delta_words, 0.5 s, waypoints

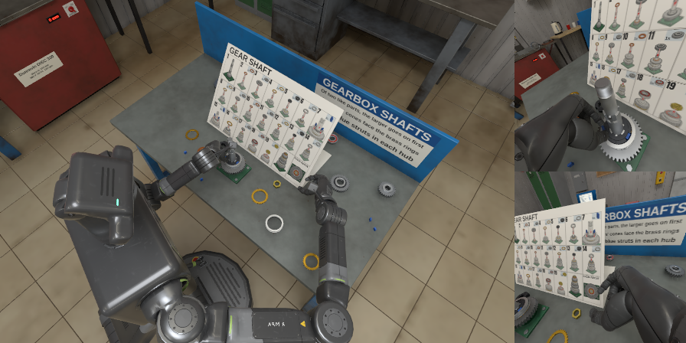R 162 970 516, -55 70 46, 64 0 77, 18, tips 15 24 124, 15 70 125, 6 44 74, -10 40 66, -22 39 59. L -139 1036 674, 32 94 12, 34 0 -94, 0, tips 15 -36 125, 16 -59 126, 7 -44 67, -10 -41 60, -21 -40 54. Base. Camera 1924, -1 86 51, 100 1 0

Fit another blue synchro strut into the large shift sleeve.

R right 0 open 1t500500500i500500500m500500500r500500500l500501500 L down 7 near 2 tipaway 0 close 1t501493498i501507498m500500500r500500500l500500500 B500500500
